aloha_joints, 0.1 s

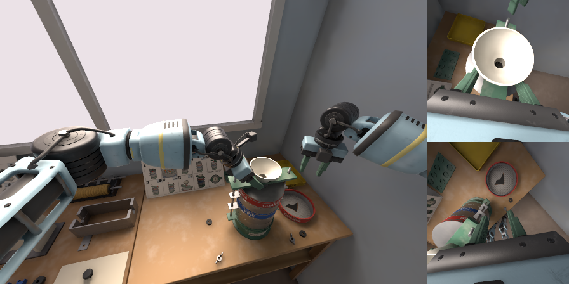R joints 90 54 -74 92 -95 99 -120, 488 -344 307, 1 0 -100, -38 -92 0, 42. L joints 99 11 -97 88 -88 43 -1, 465 -137 301, 13 -63 -77, -98 -21 0, 76. Torso joints 513. Base. Camera 107 0 695, 82 1 -57, 1 -100 0
[1.736, 0.190, -1.693, 1.540, -1.535, 0.757, -0.022, 0.69, 1.565, 0.939, -1.288, 1.610, -1.661, 1.724, -2.097, 0.38, 0.513, 0.000, 0.000, 0.000]

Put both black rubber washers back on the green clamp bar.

[1.784, 0.252, -1.680, 1.615, -1.517, 0.796, 0.003, 0.39, 1.495, 1.030, -1.332, 1.678, -1.685, 1.619, -2.133, 0.38, 0.513, 0.000, 0.000, 0.000]
